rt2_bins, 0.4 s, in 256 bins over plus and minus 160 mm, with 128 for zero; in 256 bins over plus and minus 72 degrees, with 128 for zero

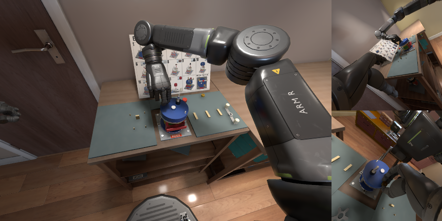R 489 -97 131, -2 -5 -100, -100 -7 2, 12, tips 15 33 124, 24 60 126, 6 60 125, -10 40 65, -21 39 59. L 389 345 186, 21 -45 -87, -37 78 -50, 96, tips 15 12 123, 21 -106 124, 4 -106 125, -13 -107 122, -28 -104 102. Base. Head -13 40. Camera 157 -16 459, 63 -17 -76, -22 -97 4

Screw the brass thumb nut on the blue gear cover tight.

0 128 127 128 129 125 63 255 129 136 125 127 124 126 128 124 126 128 128 126 128 128 126 128 128 128 128 128 128 0 128 128 128 128 128 128 128 128 128 128 128 128 128 128 128 128 128 128 128 128
